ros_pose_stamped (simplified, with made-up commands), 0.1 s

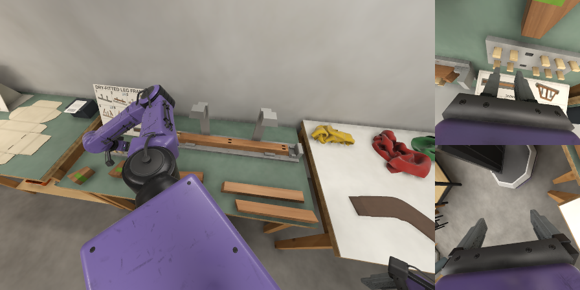R 323 -263 244, -38 5 -93, 88 34 -34, 94. L -2 717 96, 36 33 -87, -68 73 0, 33. Base. Head 52 54. Camera 94 58 751, 36 46 -81, 79 -62 0
right_pose: {position: {x: 0.3227, y: -0.2633, z: 0.2444}, orientation: {x: -0.567, y: -0.801, z: 0.091, w: 0.169}}
right_gripper: {position: 0.0940}
left_pose: {position: {x: -0.0017, y: 0.7175, z: 0.0964}, orientation: {x: -0.353, y: 0.901, z: 0.092, w: 0.236}}
left_gripper: {position: 0.0327}
base: {forward: 0.0000, left: 0.0000, turn_left: 0.000}
head: {pan: 0.908, tilt: 0.942}

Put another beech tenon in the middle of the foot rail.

right_pose: {position: {x: 0.3233, y: -0.2636, z: 0.2444}, orientation: {x: -0.567, y: -0.801, z: 0.092, w: 0.169}}
left_pose: {position: {x: -0.0129, y: 0.7210, z: 0.0771}, orientation: {x: -0.355, y: 0.898, z: 0.097, w: 0.242}}
base: {forward: 0.0002, left: 0.0000, turn_left: 0.000}
